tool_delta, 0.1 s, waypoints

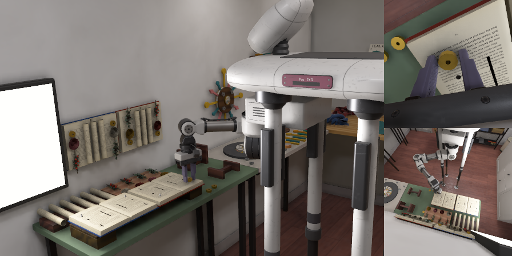R -43 636 1629, -1 100 -1, -80 -1 -61, 31. Base. Camera 723, -1 25 97, 100 5 0

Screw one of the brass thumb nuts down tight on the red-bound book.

R500500500501501383500 B500500500
